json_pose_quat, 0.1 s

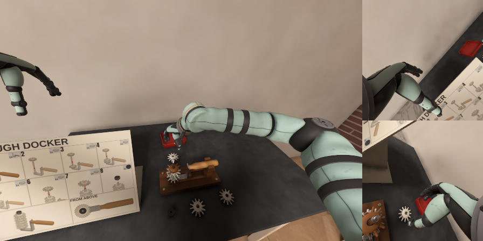R 548 -40 156, 0 0 -100, 81 59 0, 57, tips 13 4 104, 20 75 105, 6 74 105. L 489 275 396, 0 0 -100, -100 0 0, 81, tips 13 10 103, 18 -89 104, 3 -90 105. Base. Camera 185 -12 531, 81 -13 -58, -14 -99 3
{"right": {"position": [0.548, -0.040, 0.156], "rotation": [0.000, 0.451, 0.892, 0.001], "gripper": 0.057, "thumb": [0.013, 0.004, 0.104], "index": [0.020, 0.075, 0.105], "middle": [0.006, 0.074, 0.105]}, "left": {"position": [0.489, 0.275, 0.396], "rotation": [0.001, 0.708, -0.706, 0.000], "gripper": 0.081, "thumb": [0.013, 0.010, 0.103], "index": [0.018, -0.089, 0.104], "middle": [0.003, -0.090, 0.105]}, "base": [0.000, 0.000, 0.000]}

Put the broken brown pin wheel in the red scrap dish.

{"right": {"position": [0.533, -0.038, 0.168], "rotation": [-0.005, 0.518, 0.855, -0.001], "gripper": 0.058, "index": [0.020, 0.074, 0.105]}}
